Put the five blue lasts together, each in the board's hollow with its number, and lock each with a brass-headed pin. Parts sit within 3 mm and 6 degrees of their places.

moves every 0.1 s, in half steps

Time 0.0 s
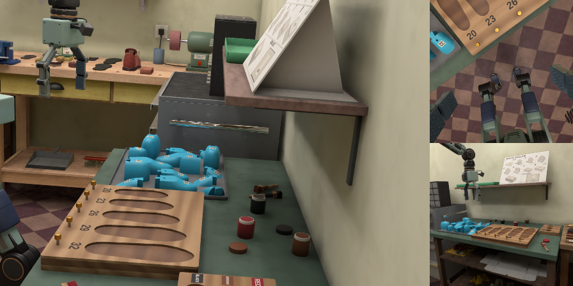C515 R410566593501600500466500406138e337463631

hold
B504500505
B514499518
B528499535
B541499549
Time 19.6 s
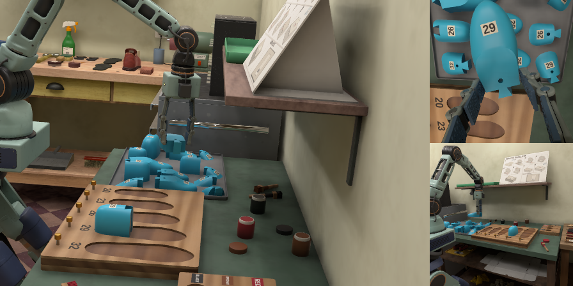C515 R479600632497600505597502526059e403492620

R482502388500564504500
R483502390500564504500
R484502389500564504500
R485502387500566504500
R482502388500564504500
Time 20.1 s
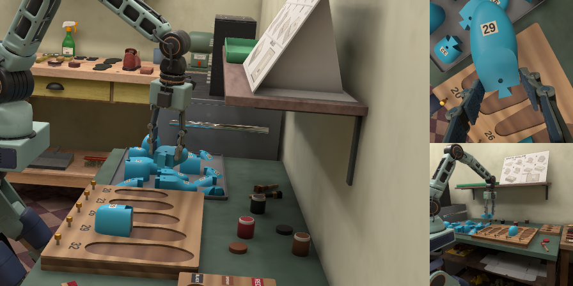C515 R475600601497600508593506464059e400492613

R481502390500564504500
R483502390500564504500
R484504389500562504500
R484504389500562504500
R482504388500564504500
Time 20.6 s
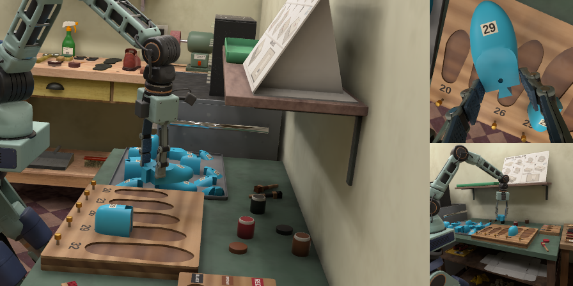C515 R470602570498599511556510418059e402495604

R482506388503564504500
R483506390503564504500
R485508400502558505500
R488510417500548504500
R491510445499532502500
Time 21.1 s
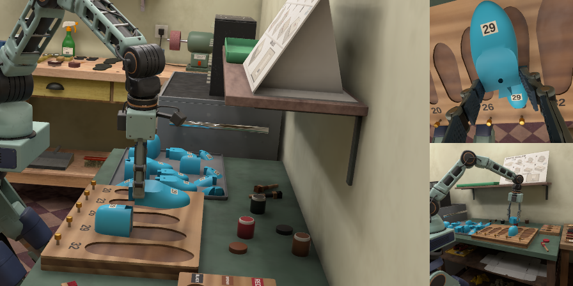C515 R466604543500599514506514401059e406504592

R494508466499520502500
R498504486
hold
hold
hold
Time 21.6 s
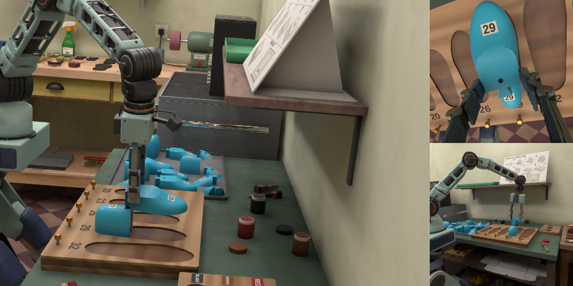C515 R465605540500599514500514401059e407506590

R502504501499500497500
R502510501
R499510502
R500508500
hold
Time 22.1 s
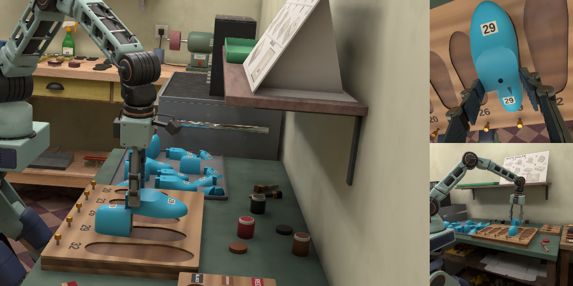C515 R466607541501599513500513401059e407506590

R499500497
R498500499496500498500
R499502502492500498500
R500504504487500500500
R501504507484500501500
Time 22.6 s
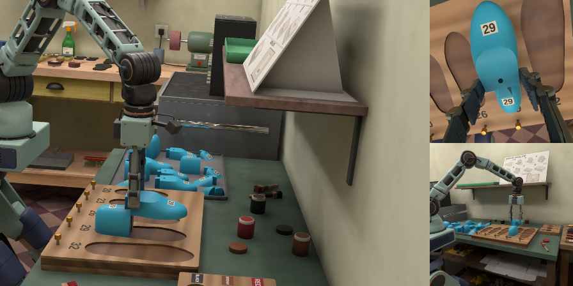C515 R466609541501600506500506400059e407504592

R501502507487500500500
R499502506491500500500
hold
R499500502498500499500
hold
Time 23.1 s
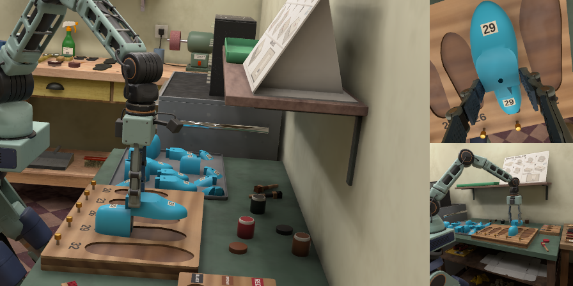C515 R466609542501600500500500400059e407502596

R500498500
R500500500
R500516500
R500530500499498497500
R500536500
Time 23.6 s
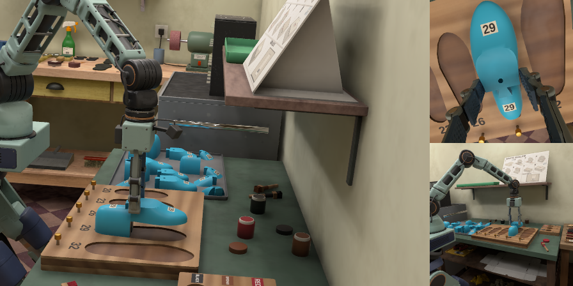C515 R466614542502600499501499400059e407503596

R500534500
R500536500
R500534500
R498524499
R500514500
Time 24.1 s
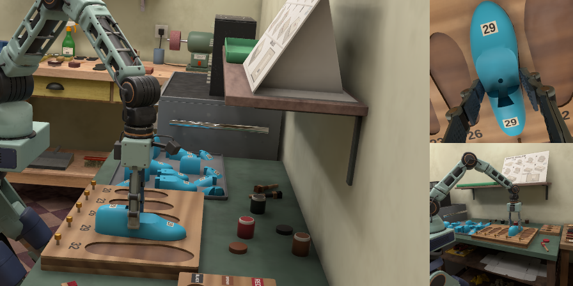C515 R466622542502600499501499400059e410506594

R500510500
R500508500499502502510
R500504500500502500507
R500502500500500500500
hold
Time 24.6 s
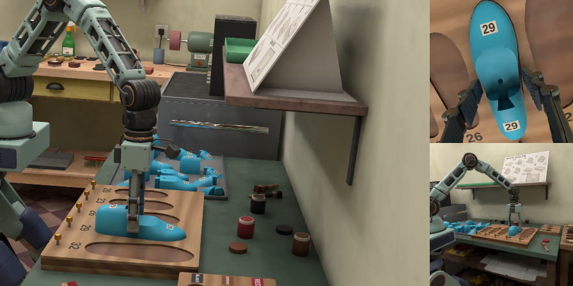C515 R466624542501600499500499400066e411506593

hold
hold
R500488500
R501472503500498500500
R506454511499492497500
R512444526499484497500
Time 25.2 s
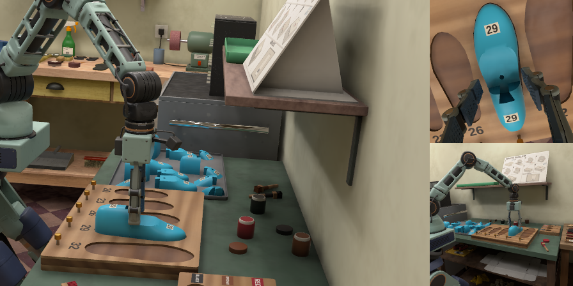C515 R466618543502600499503499400066e409504595

R524444549497470496500
R535456572497456496500
R542476588497446496500
R548492595497440496500
R551506603497436496500
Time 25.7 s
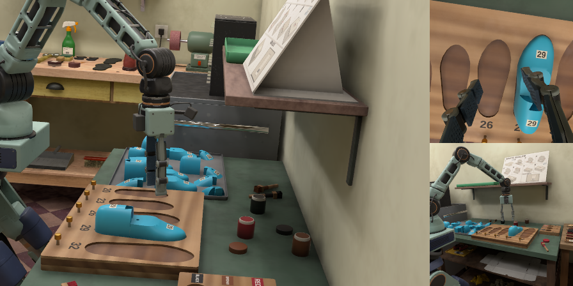C515 R474608560506600498539496408066e405497604

R551514603497434496500
R551520603498434495500
R552524602498436495500
R550524601496436494500
R551522603496436494500
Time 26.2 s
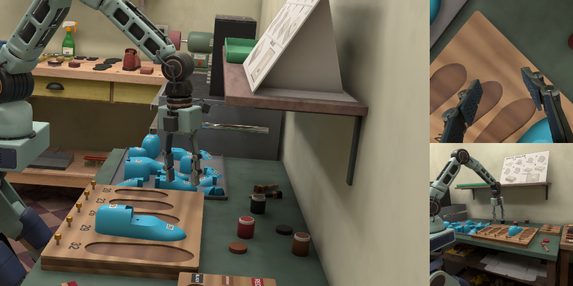C515 R490614591512599500588489454066e409498609

R550522601496436494500
R552526602496436494500
R550526601496438494500
R551526599497438492500
R547526588497444492500
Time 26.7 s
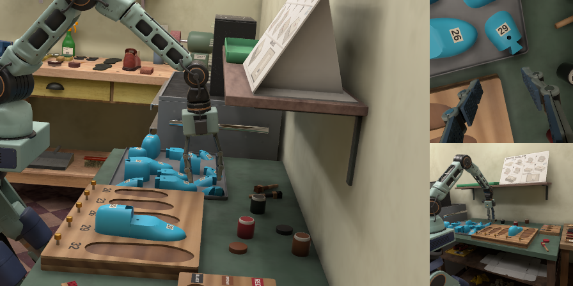C515 R504620620516599504598483513066e418504613

R536526574496454494500
R525520551498468495500
R515516529500482496500
R507508512499492497500
hold
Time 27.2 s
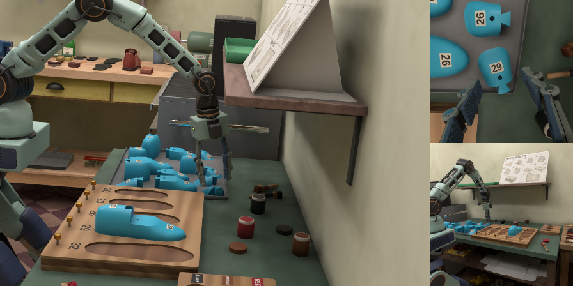C515 R510625632518598506590481539066e424509615

R498500499
hold
hold
hold
R503508499501500507500
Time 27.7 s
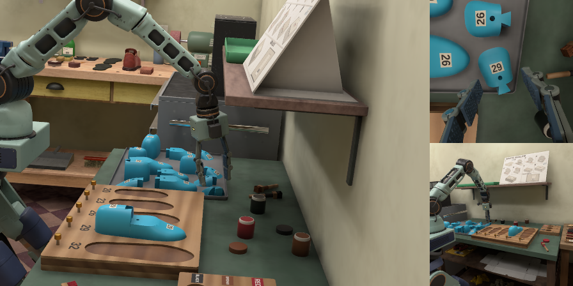C515 R510625632518598506590481539066e424509615

R503518499500500513500
R504526500500500518500
R503526499500500518500
R503520499499500515500
R502512501500500509500
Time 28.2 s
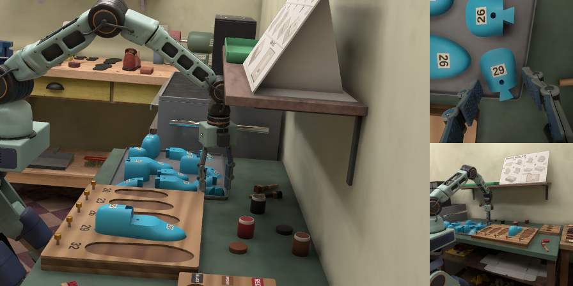C515 R511631632503600506592495539066e432518615

R502504501500500504500
hold
R500500500
R500500500500500500471
hold
hold
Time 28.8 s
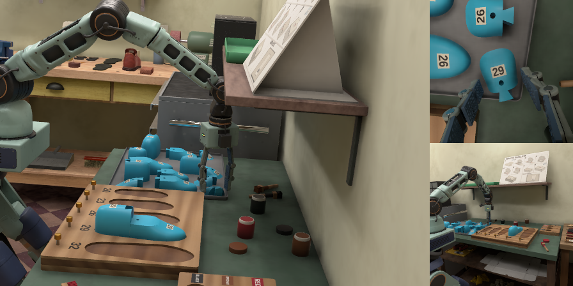C515 R511632632502600506592496539060e433520615

hold
hold
hold
hold
hold
R500492500499500493500
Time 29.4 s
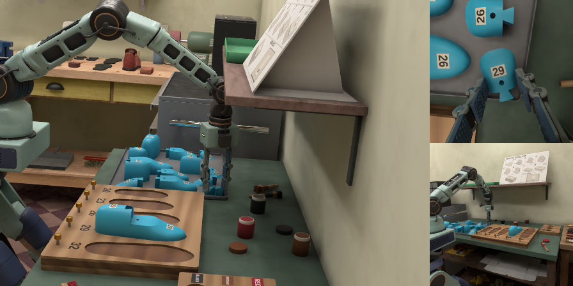C515 R511632632502600506592496539045e433520615

R496482498500502487500
R488466488500508480500
R483456474503516479500
R471448449503532488500
R461450424506548501500
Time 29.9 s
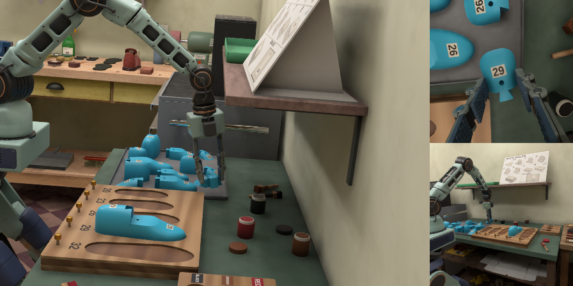C515 R506621623518598505596481521045e421506613

R456456406508558506500
R451464397509562509500
R449470397510564511500
R451474397508564511500
R452478396508564511500
